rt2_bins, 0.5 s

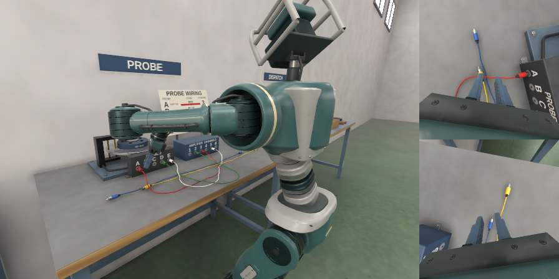R 508 -409 119, 19 -37 -91, -89 -46 1, 26. L 499 292 110, 19 37 -91, 90 -43 2, 26. Base. Camera -268 647 436, 70 -67 -26, -69 -73 1

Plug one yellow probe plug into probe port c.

0 111 66 117 126 125 56 195 111 131 110 126 128 194 195 128 128 128
